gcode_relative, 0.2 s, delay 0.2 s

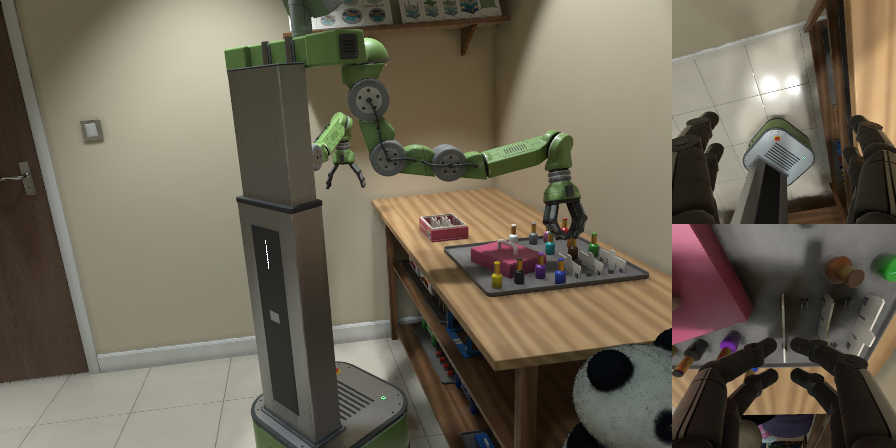R 419 -612 108, -18 -24 -95, 80 -59 0, 13, tips 18 -14 147, 18 14 147, -18 14 146, -18 -14 146. L 474 341 147, 0 0 -100, 62 -79 0, 126, tips 18 74 147, 18 -74 147, -18 -74 147, -18 74 147. Base. Camera -961 -1215 581, 63 72 -27, 74 -67 -8

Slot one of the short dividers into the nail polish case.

T1 G91 G1 X-0.2 Y-0.6 Z-19.0 A0.0 B0.0 C0.0 S12.9
